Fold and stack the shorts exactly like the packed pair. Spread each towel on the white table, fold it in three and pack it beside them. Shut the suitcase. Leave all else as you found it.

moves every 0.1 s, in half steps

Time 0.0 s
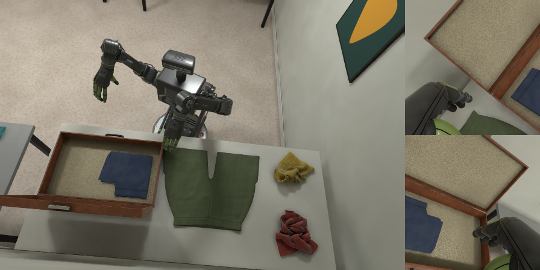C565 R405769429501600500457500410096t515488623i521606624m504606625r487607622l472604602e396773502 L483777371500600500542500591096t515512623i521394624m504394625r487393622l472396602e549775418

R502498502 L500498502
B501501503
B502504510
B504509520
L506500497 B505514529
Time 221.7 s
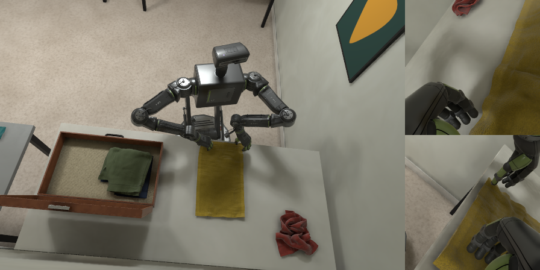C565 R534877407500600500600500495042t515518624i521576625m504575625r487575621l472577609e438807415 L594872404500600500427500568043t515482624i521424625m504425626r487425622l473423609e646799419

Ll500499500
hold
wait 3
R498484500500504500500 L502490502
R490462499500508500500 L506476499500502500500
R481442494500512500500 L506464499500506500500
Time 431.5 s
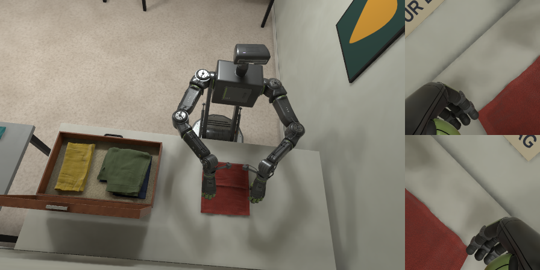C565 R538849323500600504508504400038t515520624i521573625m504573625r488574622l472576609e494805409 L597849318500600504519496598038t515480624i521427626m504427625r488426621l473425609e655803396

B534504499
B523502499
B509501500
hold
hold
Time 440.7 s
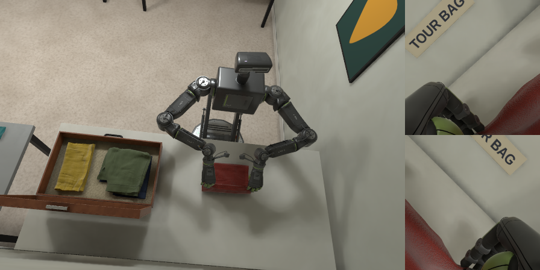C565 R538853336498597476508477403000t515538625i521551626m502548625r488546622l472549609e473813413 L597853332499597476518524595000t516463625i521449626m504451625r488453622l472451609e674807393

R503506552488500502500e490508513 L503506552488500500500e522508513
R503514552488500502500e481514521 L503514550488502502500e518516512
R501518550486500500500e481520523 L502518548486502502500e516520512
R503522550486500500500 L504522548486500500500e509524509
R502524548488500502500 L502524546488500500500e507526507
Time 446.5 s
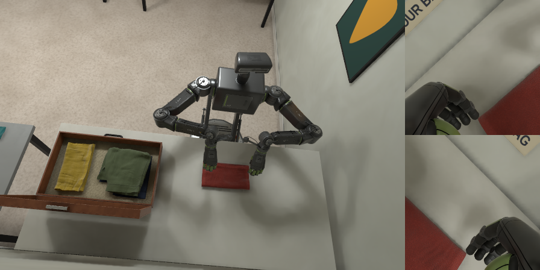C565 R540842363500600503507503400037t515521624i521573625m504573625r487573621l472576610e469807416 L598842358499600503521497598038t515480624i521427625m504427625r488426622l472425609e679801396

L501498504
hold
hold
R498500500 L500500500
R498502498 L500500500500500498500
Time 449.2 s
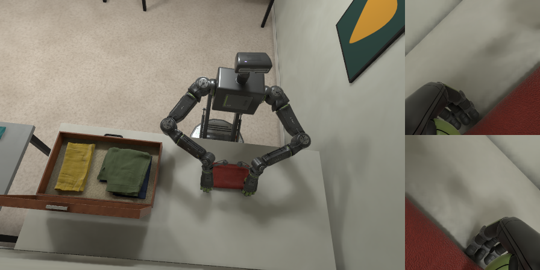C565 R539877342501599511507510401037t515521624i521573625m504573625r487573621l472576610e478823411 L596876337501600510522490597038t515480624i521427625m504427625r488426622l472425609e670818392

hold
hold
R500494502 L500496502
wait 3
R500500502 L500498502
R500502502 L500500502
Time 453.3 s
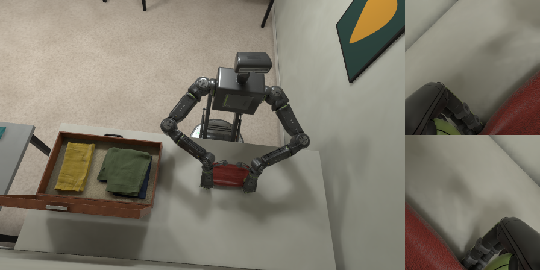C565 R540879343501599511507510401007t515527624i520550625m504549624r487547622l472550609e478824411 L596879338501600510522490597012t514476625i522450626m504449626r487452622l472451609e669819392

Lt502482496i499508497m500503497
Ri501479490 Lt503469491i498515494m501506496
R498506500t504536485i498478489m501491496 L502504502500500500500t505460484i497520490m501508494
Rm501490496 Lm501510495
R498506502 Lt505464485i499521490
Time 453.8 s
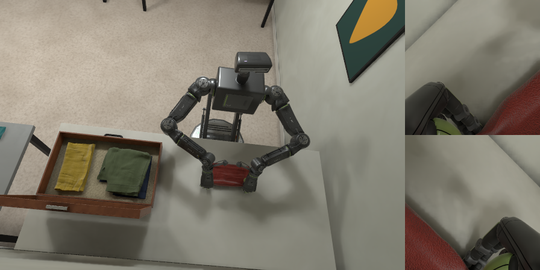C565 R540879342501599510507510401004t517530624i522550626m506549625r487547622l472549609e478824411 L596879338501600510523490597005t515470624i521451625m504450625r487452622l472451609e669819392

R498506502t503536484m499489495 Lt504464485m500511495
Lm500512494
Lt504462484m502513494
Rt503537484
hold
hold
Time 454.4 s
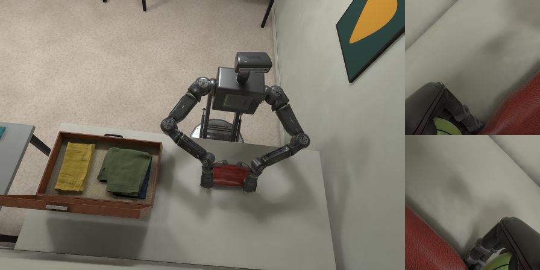C565 R540879342501599510507510401004t517530624i522550626m506548626r487547622l472549609e478824411 L596879338501600510523490597004t515470624i521451625m502451626r487453622l472451609e669819392

R499494504 L502492502
R499482506498500500500 L503480504498500500500
R499470506 L504468503t505462483
R499460508496500501500 L503460508496500501500
R499456510m499488494 L503454510
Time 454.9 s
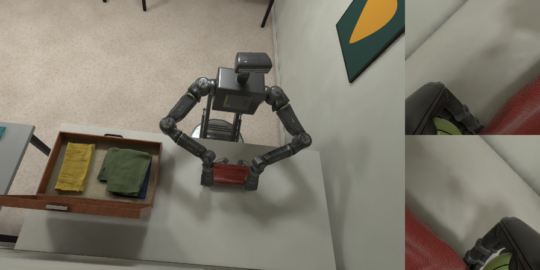C565 R540872344501600508507508401004t517531624i522550626m506549626r487547622l472549609e477822411 L596873339500600508523492597003t515469624i521451625m502451626r487453622l472451609e671817392

R500454512496500501500 L503450510496500499500
R500452514496500501500 L502450514496500499500
R500450518496500501500 L503450520496500501500
R501448526496500501500 L503448526496500501500e513470504
R502446532494500501500e487472506 L504448530494500501500e513472508
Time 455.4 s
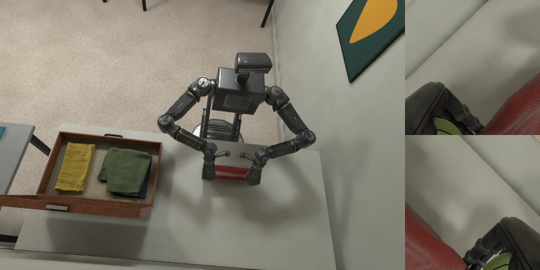C565 R540859348501600504507504400003t517531624i522550626m505548626r487547622l472549609e474817412 L596859343500600504523496597003t515469624i521451625m502451626r487453622l472451609e674811393

R503444534494500501500 L505446534494500499500
R502444532494500501500m500488493 L505444534496500499500
R502444528t503536484 L504444530496500501500
R501442524498500500500 L503444524
R501442520 L503442520
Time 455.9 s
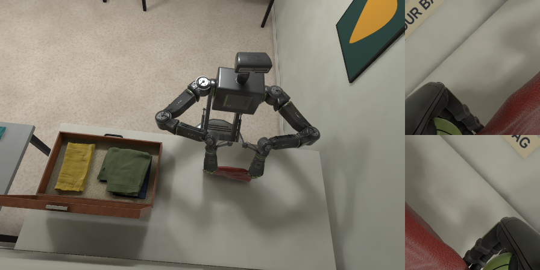C565 R541844356500600500507500400003t517531624i522551626m505549626r487547622l472549609e471810414 L597844351500600500522500597003t515469624i521450625m502451626r487453622l472451609e677805395

R501442520 L503442520
R500442518 L502444518
R500446514 L502446516e498468502
R502448512 L502448512
R501450510t503536484 L501450510
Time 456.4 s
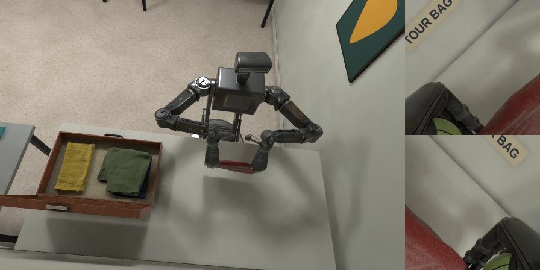C565 R541830359500600500507500400003t517531624i522551626m505549626r487547622l472549609e472803414 L598830354500600500522500597003t515469624i521450625m502451626r487453622l472451609e677797396

R499454510e504470499 L501454510
R499458508 L501458508
R499462506 L501464506
R501468504 L501468504
R500482502
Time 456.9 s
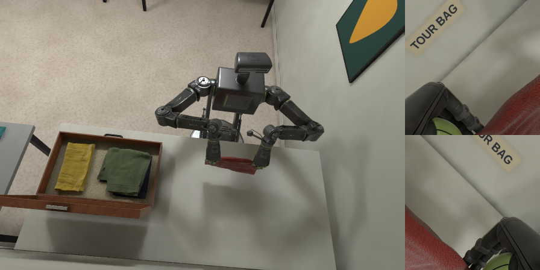C565 R541820361500600500507500400003t517531624i522551626m505549626r487547622l472549609e472797413 L598820356500600500522500597003t515469624i521450625m502451626r487453622l472451609e676792396

L502492502
hold
hold
hold
hold
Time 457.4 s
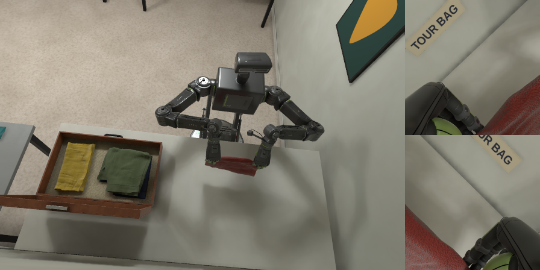C565 R541820361500600500507500400003t517531624i522551626m505549626r487547622l472549609e473797413 L598820356500600500522500597003t515469624i521450625m502451626r487453622l472451609e676792396

hold
hold
hold
hold
hold
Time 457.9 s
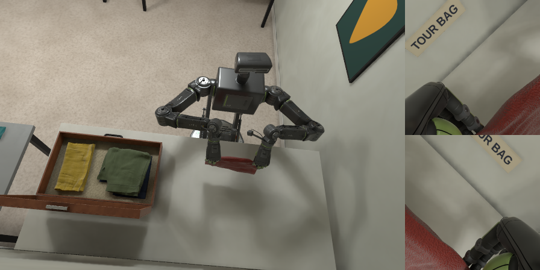C565 R541820361500600500507500400003t517531624i522551626m505549626r487547622l472549609e473797413 L598820356500600500522500597003t515469624i521450625m502451626r487453622l472451609e676792396

hold
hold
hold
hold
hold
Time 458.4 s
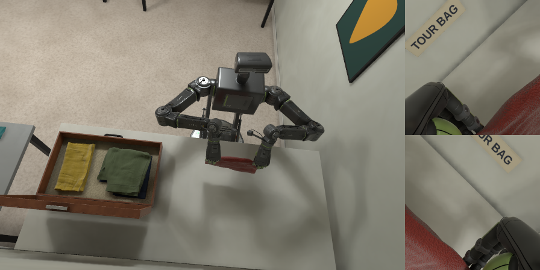C565 R541820361500600500507500400003t517531624i522551626m505549626r487547622l472549609e473797413 L598820356500600500522500597003t515469624i521450625m502451626r487453622l472451609e676792396

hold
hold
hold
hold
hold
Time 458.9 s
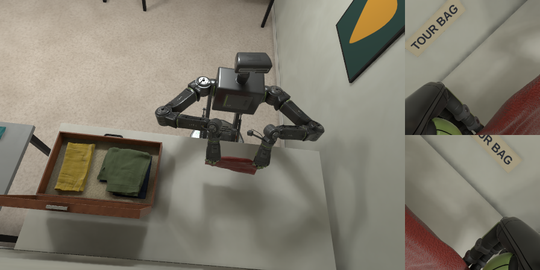C565 R541820361500600500507500400003t517531624i522551626m505549626r487547622l472549609e473797413 L598820356500600500522500597003t515469624i521450625m502451626r487453622l472451609e676792396

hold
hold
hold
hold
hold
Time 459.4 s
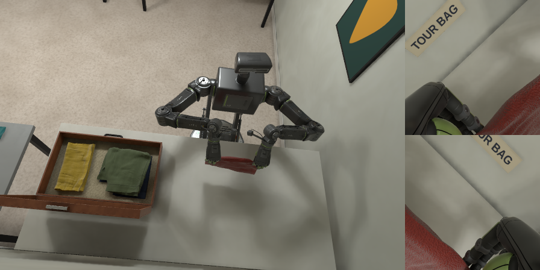C565 R541820361500600500507500400003t517531624i522551626m505549626r487547622l472549609e473797413 L598820356500600500522500597003t515469624i521450625m502451626r487453622l472451609e676792396

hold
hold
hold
B500498499
B502491496
B503480491
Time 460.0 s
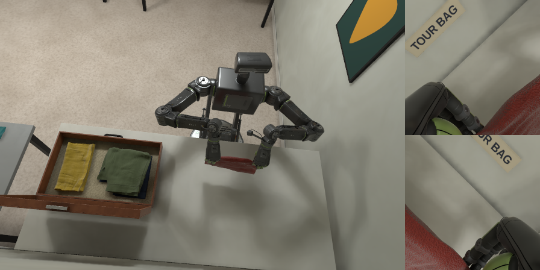C565 R540820361500600500507500400003t517531624i522551626m505549626r487547622l472549609e471797414 L597820356500600500523500597003t515469624i521450625m502451626r487453622l472451609e674792395

B505469486
B506459481
R488498502 L490498501 B508450478
B508444475
B509441473
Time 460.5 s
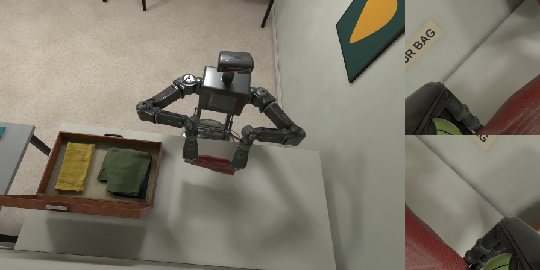C565 R507820363500600500499500400003t516531624i522551626m505549626r487547622l472549609e443797421 L563820354500600500530500595003t515469624i521450625m502451626r487453622l472451609e644792387

B509440473
B508441474
B508445475
B507451477
B506458481
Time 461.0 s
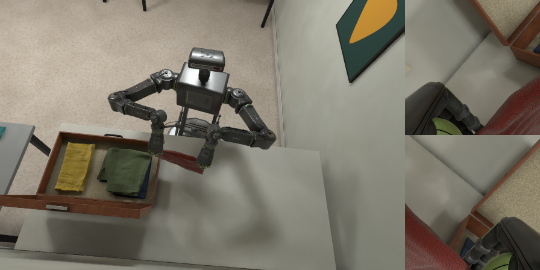C565 R464820370501600500489500401003t516531624i522551626m505549627r487547622l472549609e407797434 L519820355500600500539500592003t516469624i521450626m502451626r487453622l472451609e604792381

B505468485
B504479490
R508498499 B502490495
B502495496
B506491491
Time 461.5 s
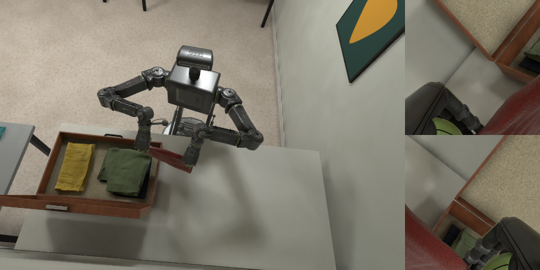C565 R451820373500600500486500401003t516531624i522551626m505549627r487547622l472549609e395797439 L505820356500600500542500591003t516469624i521450626m502451626r487453622l472451609e590792379

B511482483
B516472475
B520464467
B524457460
B527451455
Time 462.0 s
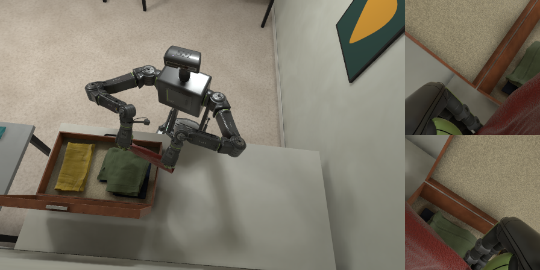C565 R422820377500600500476500403003t515532624i522551626m505549627r487547622l472549609e373797448 L474820354500600500552500586003t516469624i521450626m502451626r487453622l472451609e560792368

B530447452
B531444449
B532442446
B532441445
B532441446
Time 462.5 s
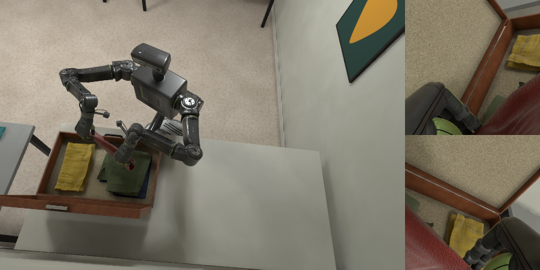C565 R369820391500600500457500410003t515532624i522550626m505549627r487547622l472549609e335797471 L415820359500600501567500574003t517469624i521450626m502451626r487453622l472451609e503792356

B531442448
B530446451
B527451454
B524457459
B521463466
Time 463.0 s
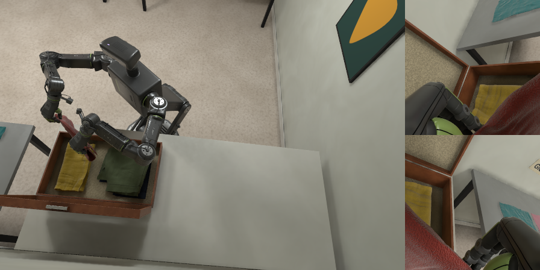C565 R323820415501600500441500419003t514532624i522550626m505550627r487547622l472549609e304797499 L363820374501600500580499560003t517468624i521450626m502451626r487453622l472451609e449792355

B517470473
Rt505536484 B513479480
B508487488
hold
hold
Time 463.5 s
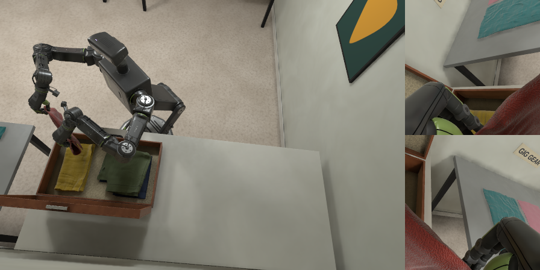C565 R307820425501600500436500423003t514532624i522551626m505550627r487547622l472549609e294797510 L344820382501600500583499555002t518468624i521450626m502452626r487453622l472451609e430792357

hold
hold
R494500503500502500500
hold
hold
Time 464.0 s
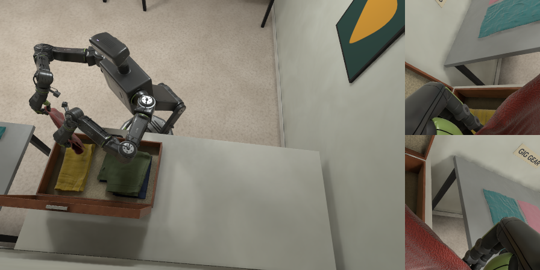C565 R308820424500600500436500423003t514532624i522551626m505550627r487547622l472549609e295797509 L345820382500600500583500555002t518468624i521450626m502452626r487453622l472451609e430792357

hold
hold
R502498502 L502498502
hold
hold
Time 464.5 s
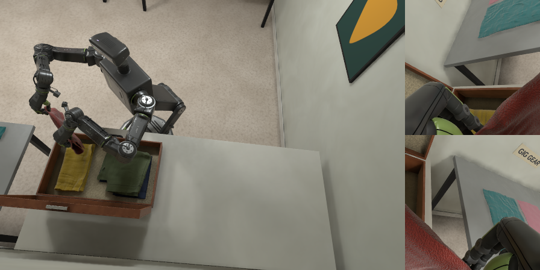C565 R308820424500600500436500423003t514532624i522550626m505550627r487547622l472549609e295797509 L345820382500600500583500555002t518468624i521450626m502452626r487453622l472451609e430792357

hold
hold
hold
hold
hold
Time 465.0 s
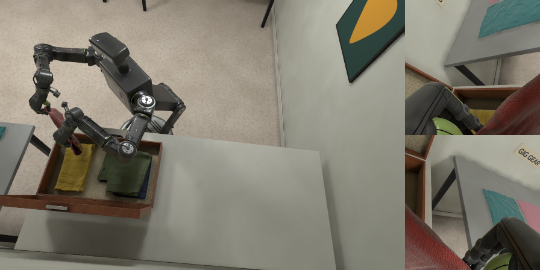C565 R308820424500600500436500423003t514532624i522550626m505550627r487547622l472549609e295797509 L345820382500600500583500555002t518468624i521450626m502452626r487453622l472451609e430792357

hold
hold
hold
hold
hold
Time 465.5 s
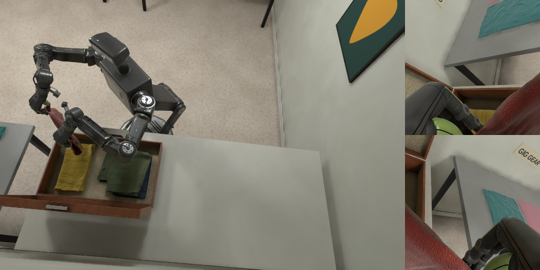C565 R308820424500600500436500423003t514532624i522550626m505550627r487547622l472549609e295797509 L345820382500600500583500555002t518468624i521450626m502452626r487453622l472451609e430792357

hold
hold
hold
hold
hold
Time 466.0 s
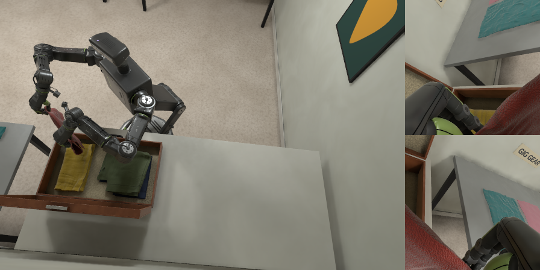C565 R308820424500600500436500423003t514532624i522550626m505550627r487547622l472549609e295797509 L345820382500600500583500555002t518468624i521450626m502452626r487453622l472451609e430792357

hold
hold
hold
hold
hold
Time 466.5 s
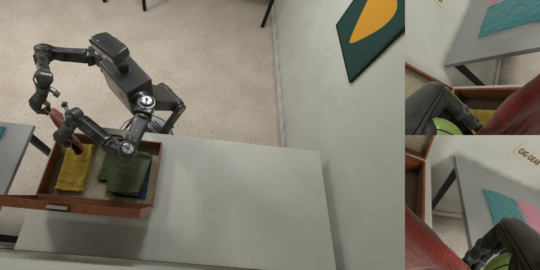C565 R308820424500600500436500423003t514532624i522550626m505550627r487547622l472549609e295797509 L345820382500600500583500555002t518468624i521450626m502452626r487453622l472451609e430792357

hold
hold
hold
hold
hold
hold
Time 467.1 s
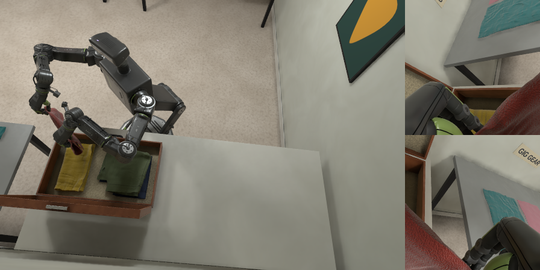C565 R308820424500600500436500423003t514532624i522550626m505550627r487547622l472549609e295797509 L345820382500600500583500555002t518468624i521450626m502452626r487453622l472451609e430792357

R513498494500506500500 L506498487500506500500
R526498486500510500500 L508498473500510500500
R538498481500514500500 L513498462500514500500
R541498478500516500500 L514498458500518502500
R545498478500518502500 L514498454500518502500
